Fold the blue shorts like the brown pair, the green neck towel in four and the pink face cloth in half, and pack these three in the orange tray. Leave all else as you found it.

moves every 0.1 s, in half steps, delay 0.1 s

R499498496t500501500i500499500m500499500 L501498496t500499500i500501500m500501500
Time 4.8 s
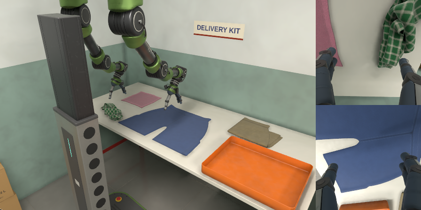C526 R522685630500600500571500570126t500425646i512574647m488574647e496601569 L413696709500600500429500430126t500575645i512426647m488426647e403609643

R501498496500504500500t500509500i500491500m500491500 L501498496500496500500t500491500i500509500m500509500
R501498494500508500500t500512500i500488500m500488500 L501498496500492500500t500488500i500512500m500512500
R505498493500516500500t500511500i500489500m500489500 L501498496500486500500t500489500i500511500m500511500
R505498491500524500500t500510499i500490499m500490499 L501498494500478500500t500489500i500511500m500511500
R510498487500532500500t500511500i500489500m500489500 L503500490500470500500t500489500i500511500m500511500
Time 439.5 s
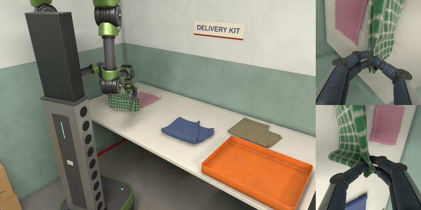C526 R451683674524581553533441574000t500494643i512508645m488507646e430624572 L403684695523581554467559426001t500514644i512495646m488496646e325626629

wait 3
L498498498
hold
hold
L498498498
hold
R500498498 L500498500
R504498499500502500500 L506498503500502500500
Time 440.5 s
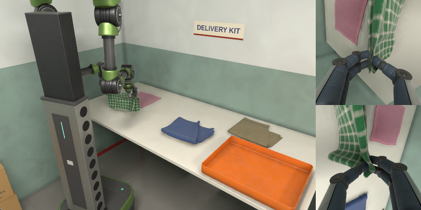C526 R451683674524581553533442574000t500494643i512508645m488507646e430624572 L403683695524581554467559426001t500514644i512495646m488496646e325626629

R510498501500504500500 L513498508500504500500
R518498504500506500500 L521500513500506500500
R523500507500508500500 L526500517500506500500
R527500508500508500500 L533500522500508500500
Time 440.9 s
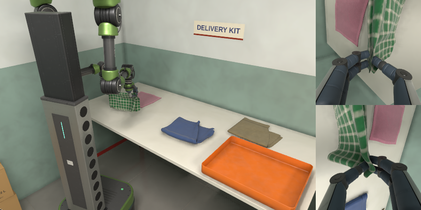C526 R452683674525581553534442574000t500494643i512508645m488507646e430624573 L405684696524581553466559427001t500514644i512495646m488496646e326626630

R529500508500510500500 L537500525500510500500
R529500508500512500500 L541500527500512500500
R531500506500512500500 L539500525500512500500
R530500504500512500500 L541500525500514500500
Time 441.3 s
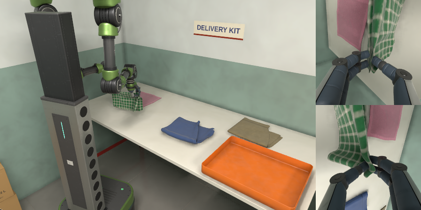C526 R457683676527581551538442572000t500494643i512508645m488507646e430625576 L411684700527581552462558428001t500514644i512495646m488496646e332626634

R530502502498514500500 L541500523500514500500
R528502502498514500500 L541502523500514502500
R528502502498514500500 L542502521500514502500
R528502500500514500500 L542502521498514502500
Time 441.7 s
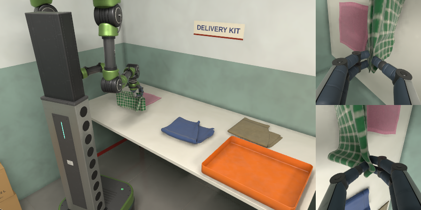C526 R463684677531582549544442569000t500494643i512508645m488507646e430625579 L419684704531581549456558431001t500514644i512495646m488496646e339626639

R527506497500516500500 L542506519498516500500
R525510495500516502500 L542508519498516500500
R521516495498516502500 L538516515498516502500
R519524492498514502500 L535524513498514502500
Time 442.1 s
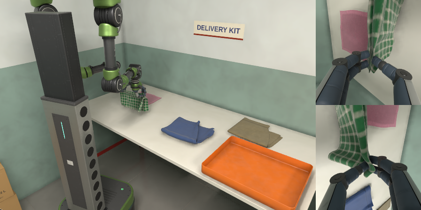C526 R468685677535582545550443565000t500494643i512508645m488507646e430626581 L426685708535582545450557435001t500514644i512495646m488496646e346625644

R510530487498512500500 L522530503498512502500
R499532480 L505532491500508500500
R483530472 L487530476
R474524466502500498500 L474524468502500498500
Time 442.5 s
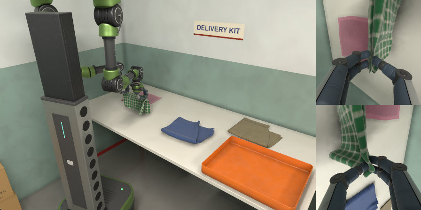C526 R470690675537583542555444562000t500494643i512508645m488507646e430626582 L431690709537583542445556438001t500514644i512495646m488496646e350623647

R468520464 L466520465502500496500
R466518463502500498500 L464518465504500497500
R466520465502500498500 L466520465
R468522466504500497500 L468522468504500497500
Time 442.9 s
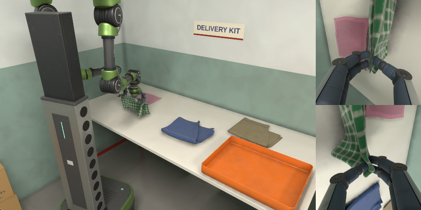C526 R466694670538582542555443561000t500494643i512508645m488507646e428625575 L427694704538582543445557439001t500514644i512495646m488496646e345625643

R470526468504500497500 L470526468
R472526468504500497500 L470528468504500497500
R472528468504500497500 L470528468504500497500
R472530468504500497500 L472530470505500495500
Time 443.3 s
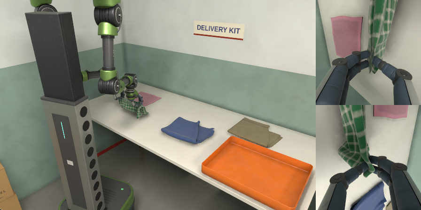C526 R461698664540580544554441560000t500494643i512508645m488507646e428624569 L422699699539580545446559440001t500514644i512495646m488496646e338626638

R472532468505500495500 L472532470505500495500
R474532470505500495500 L472532470505500495500
R474534468505500495500 L472534470504500497500
R474534470506500497500 L474534470504502497500
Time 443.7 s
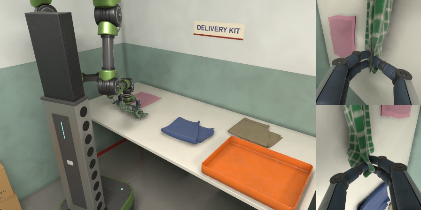C526 R456703659542578546552438558000t500494643i512508645m488507646e429622563 L417704694542578547448563442001t500514644i512495646m488496646e332626634

R474536470506500497500 L475534473505502495500
R475536473504500497500 L475536473505500495500
R477536473504498497500 L475536475505500495500
R477536473504498497500 L475538475504500497500
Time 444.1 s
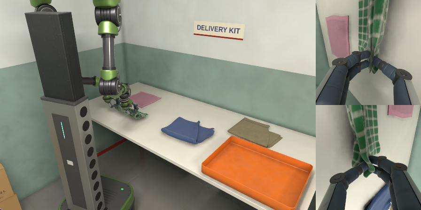C526 R452709655544576548551434556000t500494643i512508645m488507646e431621559 L413710689544576549450565444001t500514644i512495646m488496646e327626632

R479536475504498497500 L477536477504500497500
R481532477504500497500 L480532479504500497500
R484526482 L484526482504500497500
R488520486502500498500 L488522486
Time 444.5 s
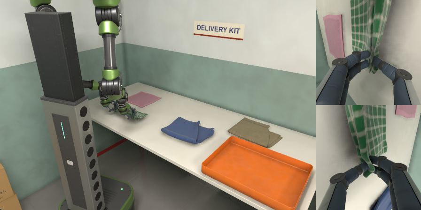C526 R448716651545573551549432555000t500494643i512508645m488507646e434620557 L410716685545573551451568445001t500514644i512495646m488496646e324626630

R493514491502500498500 L491514491
hold
hold
hold
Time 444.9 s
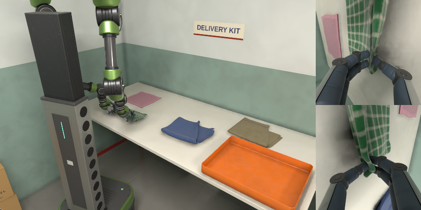C526 R447719649546572552548431554000t500494643i512508645m488507646e436620557 L408719683546572552452569446001t500514644i512495646m488496646e323626630

B499500500
B492503500
B478507500
B463512500
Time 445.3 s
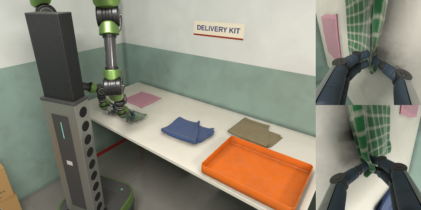C526 R446719648546572551548431554000t500494643i512508645m488507646e435620556 L407719683546573551452569446001t500514644i512495646m488496646e322626629

R491494491 B451516500
B446519500
B446519499
B452516499
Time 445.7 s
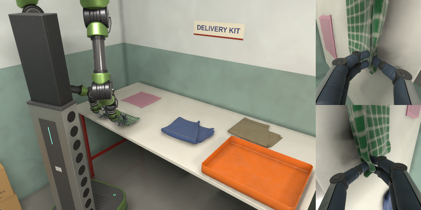C526 R431718631546572552548430554000t500494643i512508645m488507646e423620542 L392719666546572552452569446001t500514644i512495646m488496646e309626615

B463512500
B479507500
hold
hold
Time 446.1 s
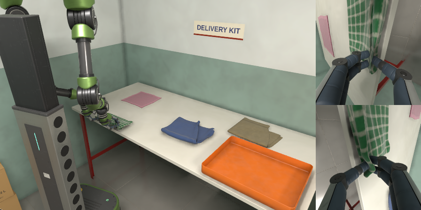C526 R421718620547572552548430553000t500494643i512508645m488507646e411620530 L382719655546572552452570447001t500514644i512495646m488496646e299626602

hold
hold
hold
hold
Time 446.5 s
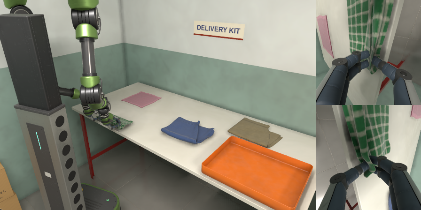C526 R423719623546572551548431554000t500494643i512508645m488507646e412620530 L384719657546573551452569446001t500514644i512495646m488496646e299626603

hold
hold
hold
hold
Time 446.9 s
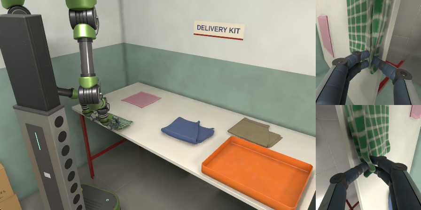C526 R422718621546572552548431554000t500494643i512508645m488507646e412620530 L383719656546572552452569446001t500514644i512495646m488496646e299626603

hold
hold
R497494496 L497494496
R493490493 L495488493
